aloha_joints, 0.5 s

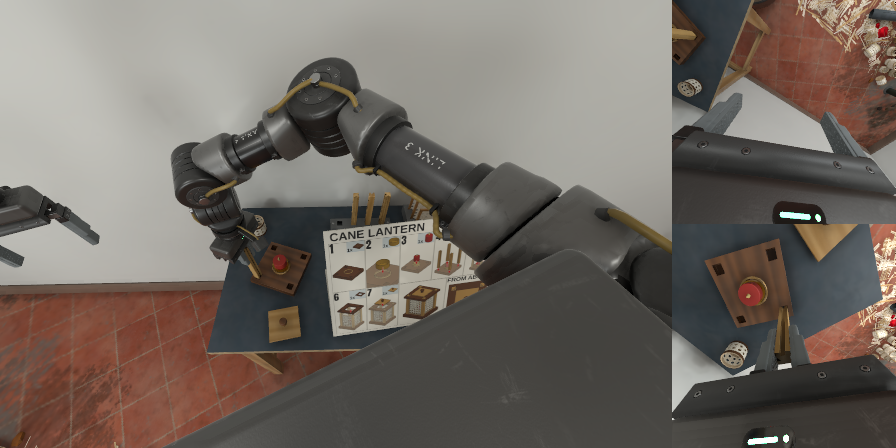R joints 92 -11 -115 76 -66 8 130, 498 48 136, 0 0 -100, -74 67 0, 15. L joints 121 38 -127 99 -70 21 145, 540 340 311, 0 0 -100, 2 100 0, 110. Torso joints 786. Base. Camera 117 -29 712, 54 -24 -81, -40 -92 0
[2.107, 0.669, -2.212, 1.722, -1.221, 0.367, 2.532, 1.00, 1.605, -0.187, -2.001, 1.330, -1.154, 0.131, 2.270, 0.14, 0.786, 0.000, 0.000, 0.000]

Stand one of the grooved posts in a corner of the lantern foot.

[2.107, 0.669, -2.212, 1.722, -1.221, 0.367, 2.532, 1.00, 1.581, -0.194, -2.014, 1.306, -1.143, 0.121, 2.257, 0.00, 0.786, 0.000, 0.000, 0.000]
